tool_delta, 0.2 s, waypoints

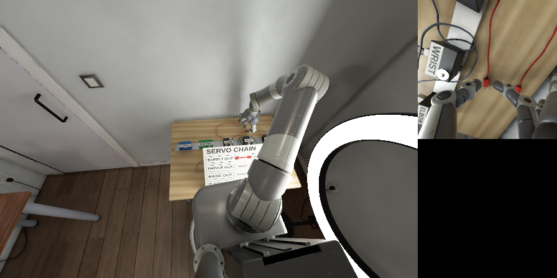R 276 894 655, 0 100 0, -46 0 89, 23, tips 0 -24 176, 30 124 157, 0 22 178, -30 122 159. Base. Camera 940, 0 85 53, 100 0 0

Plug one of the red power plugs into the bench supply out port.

R497499507500500508501t500500500i500500500m500500500r500504496
